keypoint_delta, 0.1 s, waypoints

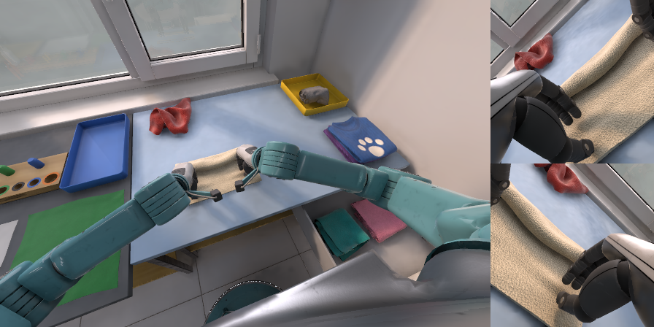R -1 470 306, -8 100 4, -39 -7 92, 14, tips 16 36 122, 21 63 125, 4 67 125. L -151 470 248, 3 100 8, 29 7 -95, 32, tips 15 -22 124, 21 -68 125, 4 -69 125. Base. Head -20 54. Camera 1203, 0 81 58, 100 0 0

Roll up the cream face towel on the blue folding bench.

R500500500505501488496500510t499491502i500503501m500501500 L500500499499500508503501494t500493500i500503499m500503499 B500500500 E503498
